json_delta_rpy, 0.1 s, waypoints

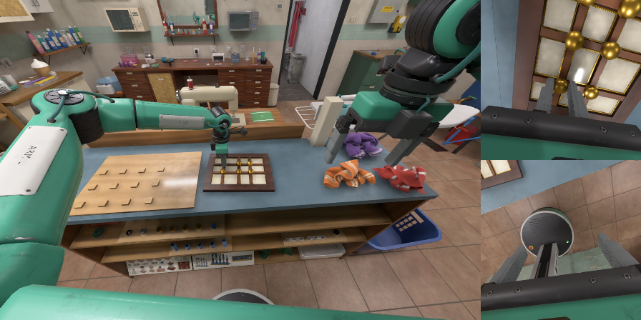R 385 -219 315, 0 0 -100, 0 -100 0, 110. L 643 110 34, 0 0 -100, -99 -14 0, 22. Base. Camera 138 4 530, 72 5 -69, 6 -100 0

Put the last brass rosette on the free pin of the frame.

{"right": {"position": {"x": 0.3, "y": 0.0, "z": -0.1}, "rotation": {"roll": 0.0, "pitch": -0.1, "yaw": 0.0}}, "left": {"position": {"x": 0.0, "y": -0.4, "z": -2.4}, "rotation": {"roll": 0.2, "pitch": -0.1, "yaw": 0.5}, "grip": 0.00}, "base": {"forward": -0.1, "left": 0.5, "turn_left": 0.0}}
